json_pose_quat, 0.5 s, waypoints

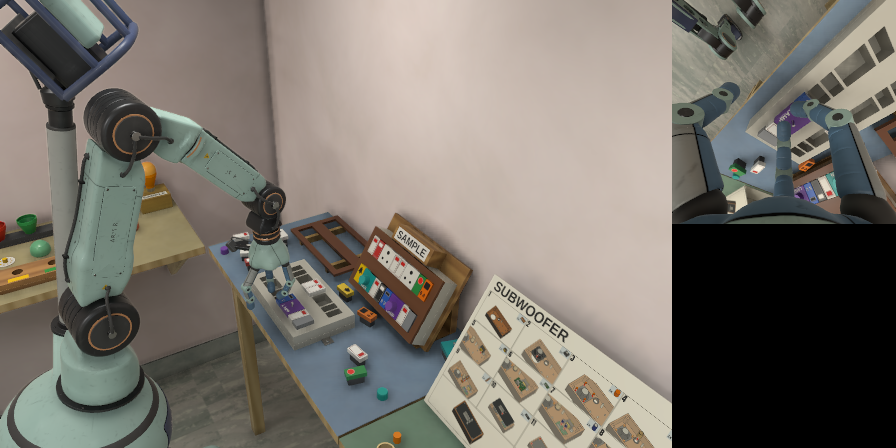R 323 97 897, 1 1 -100, 93 36 1, 48, tips 0 -62 146, 15 8 146, -15 8 146. Base. Camera 60 -991 1735, 31 80 -51, 93 -38 -2
{"arm": {"position": [0.323, 0.097, 0.897], "rotation": [0.001, -0.566, -0.824, -0.006], "gripper": 0.048, "thumb": [0.000, -0.062, 0.146], "index": [0.015, 0.008, 0.146], "middle": [-0.015, 0.008, 0.146]}, "base": [0.000, 0.000, 0.000]}

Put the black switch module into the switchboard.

{"arm": {"position": [0.343, 0.174, 0.897], "rotation": [0.016, -0.108, -0.994, -0.005], "index": [0.015, 0.009, 0.146]}}
